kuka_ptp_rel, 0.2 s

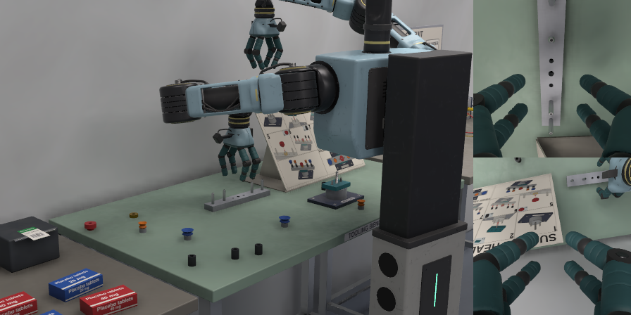R joints 124 7 -104 55 -57 101 138, 523 -38 373, 0 0 -100, 0 100 0, 27, tips 19 -21 131, 19 22 131, -19 22 131, -19 -21 131. L joints 79 42 -90 111 -100 86 76, 428 125 86, 1 0 -100, 99 11 1, 55, tips 19 36 131, 19 -35 131, -19 -36 131, -19 37 131. Torso joints 736. Base. Camera -1041 1230 602, 78 -58 -25, -60 -80 0

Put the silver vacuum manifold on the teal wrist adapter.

R: GRIP(27.0)
L: PTP_REL {A1 -1.49, A2 -0.34, A3 -1.03, A4 -0.89, A5 -1.71, A6 -1.60, A7 -0.21}
L: GRIP(46.6)
L: SET_thumb({thumb_x 0.0, thumb_y -0.3, thumb_z 0.0})
L: SET_index({index_x 0.0, index_y 0.3, index_z -0.9})
L: SET_middle({middle_x 0.0, middle_y 0.3, middle_z 0.0})
L: SET_ring({ring_x 0.0, ring_y -0.3, ring_z 0.0})
